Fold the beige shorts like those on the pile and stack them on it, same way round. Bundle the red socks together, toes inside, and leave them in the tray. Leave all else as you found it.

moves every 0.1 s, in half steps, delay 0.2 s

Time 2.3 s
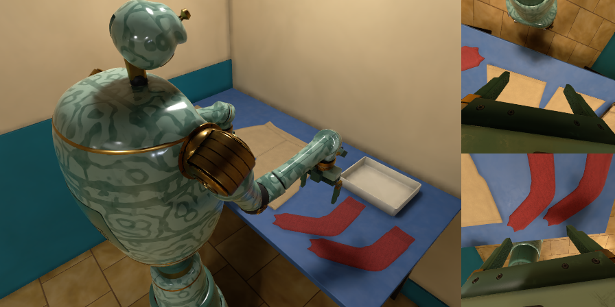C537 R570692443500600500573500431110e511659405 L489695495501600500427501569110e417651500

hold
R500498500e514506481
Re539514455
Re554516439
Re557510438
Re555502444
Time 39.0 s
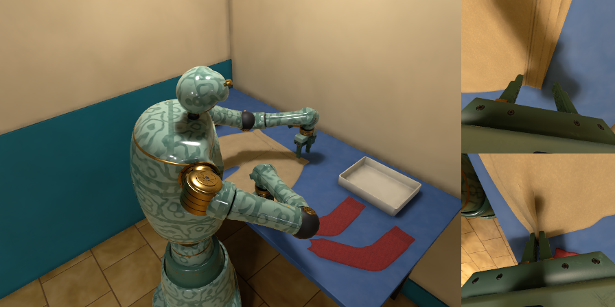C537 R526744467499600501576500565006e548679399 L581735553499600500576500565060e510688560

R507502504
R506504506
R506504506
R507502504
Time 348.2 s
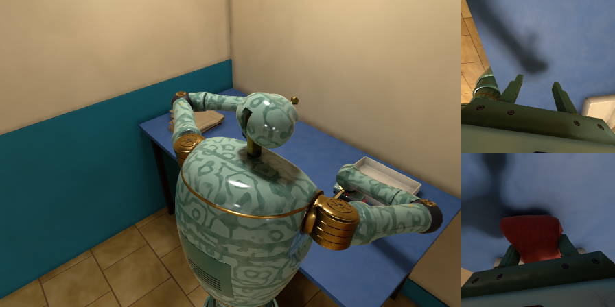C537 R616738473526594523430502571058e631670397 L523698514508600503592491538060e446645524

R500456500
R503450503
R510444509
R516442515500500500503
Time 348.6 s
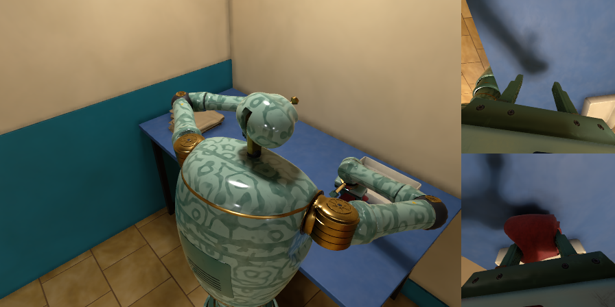C537 R616729473526594523430502571058e633665396 L523698514508600503592491538060e446645524

R523446520
R528458525
R533474529
R538488533
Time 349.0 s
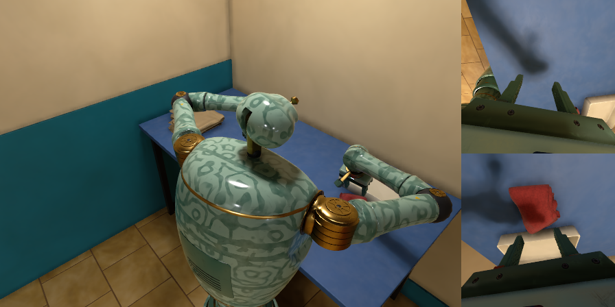C537 R620718477526594523430502571061e633659398 L523698514508600503592491538060e446645524

R543496536501500498500
R546500541503500497500
R550500542
R550500542503500497500
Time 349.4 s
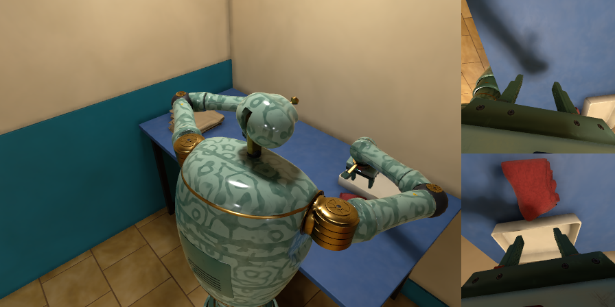C537 R629717485527594523430502571061e632660402 L523698514508600503592491538060e446645524

R550498541
R545500539
R541502536502500499500
R536510532
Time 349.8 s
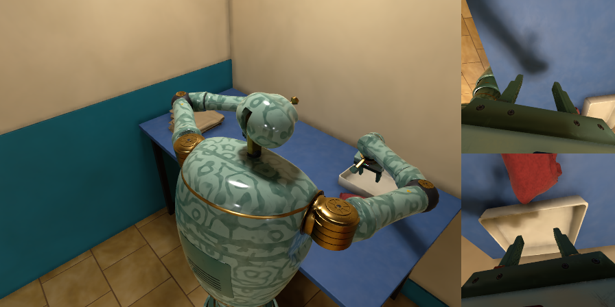C537 R639717494527593524430502571061e629661408 L523698514508600503592491538060e446645524

R534516527
R530522526
R528526523
R525528520
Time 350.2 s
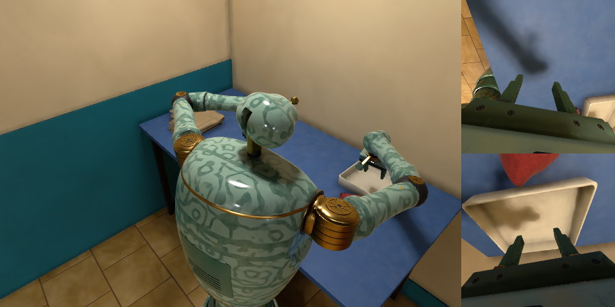C537 R646719499527593524430502571061e626662413 L523698514508600503592491538060e446645524

R522528517
R518524516
R514516510
R507508504
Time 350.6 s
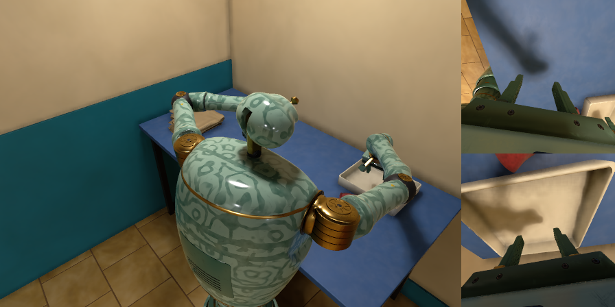C537 R651725503527593524430502571061e621665419 L523698514508600503592491538060e446645524

hold
hold
hold
R485488489501500498540
R472478477501500498540
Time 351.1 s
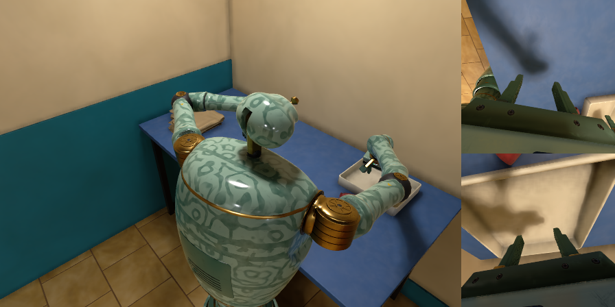C537 R653727504528593525430502571061e619666421 L523698514508600503592491538060e446645524

R461472465500500500538
R452472460e534480452
R443478453499500502500
R439488448
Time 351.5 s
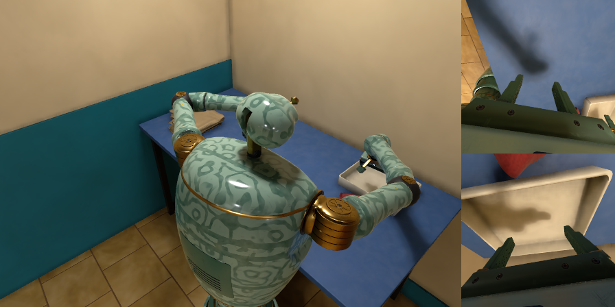C537 R648723500529592525430503571101e624665415 L523698514508600503592491538060e446645524

R434496442497500503500
R432500442496500505500
R432502442494500506500
R434502442
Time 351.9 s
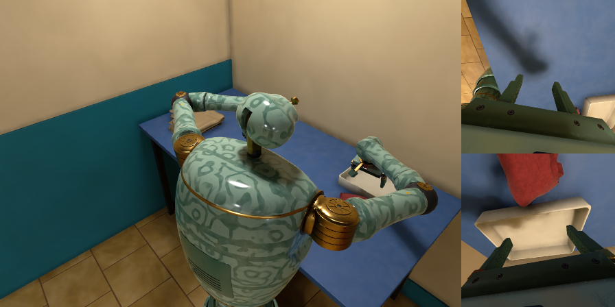C537 R635720490528593525430502571110e630662405 L523698514508600503592491538060e446645524

R437502445494500505500
R442502449
R449502455497500503500
R459502464497500503500
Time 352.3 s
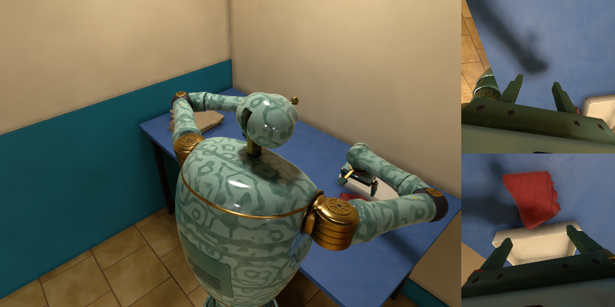C537 R620721477525594522430502571110e633662398 L523698514508600503592491538060e446645524

R475502478
hold
hold
hold
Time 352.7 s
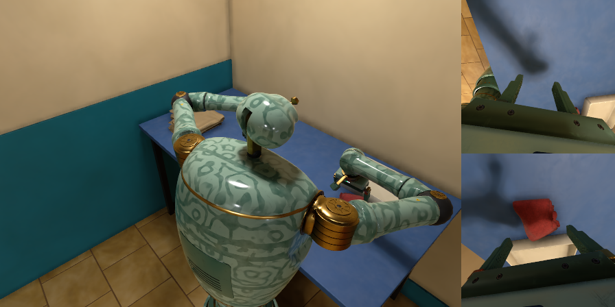C537 R613722471524595521430502571110e633661396 L523698514508600503592491538060e446645524

R498500499501506502493
R498500499501512502500
R499500498503516505493
R499500498503518505493
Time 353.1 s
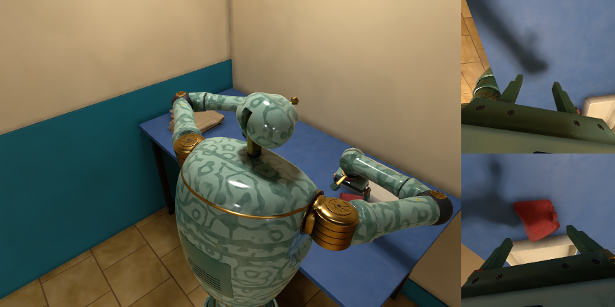C537 R613722471523595521431501572106e633661396 L523698514508600503592491538060e446645524

R499500498503520505493
R498500499503522505493
R496500499505524506493
R497500497505524506500
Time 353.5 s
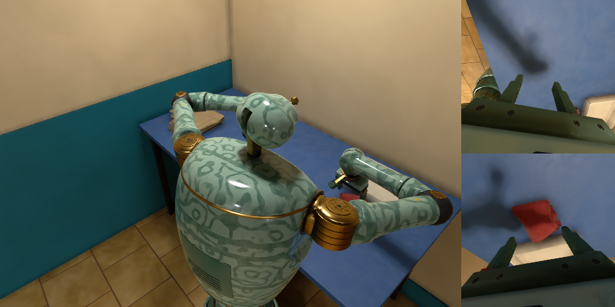C537 R613722471523595520441498580092e633661396 L523698514508600503592491538060e446645524

R499500498505526506500
R498500499504528507500
R496502499504530507500
R496502499504530507500
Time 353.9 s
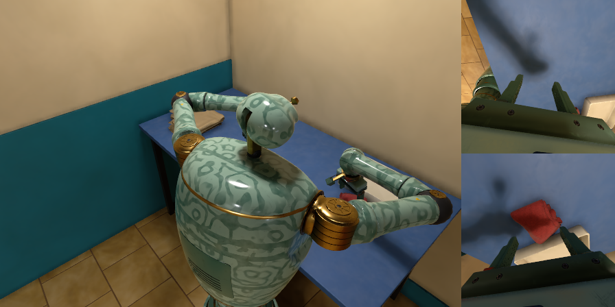C537 R613722471522596519459492591085e633661397 L523698514508600503592491538060e446645524

R499502498504532507500
R499502498506532508500
R498504499506532508500
R498504499506532508500
